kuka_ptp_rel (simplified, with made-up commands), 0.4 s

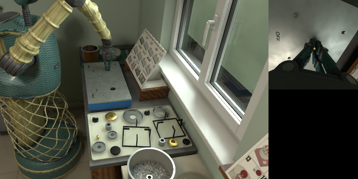R joints 141 -15 52 111 -36 -38 143, 471 257 105, -1 1 -100, 89 45 0, 7. Torso joints 555. Base. Camera 982 -1243 1006, -16 81 -57, 97 23 5

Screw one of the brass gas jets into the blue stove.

PTP_REL {A1 -0.69, A2 0.59, A3 0.49, A4 0.12, A5 -1.89, A6 -0.54, A7 -3.97}
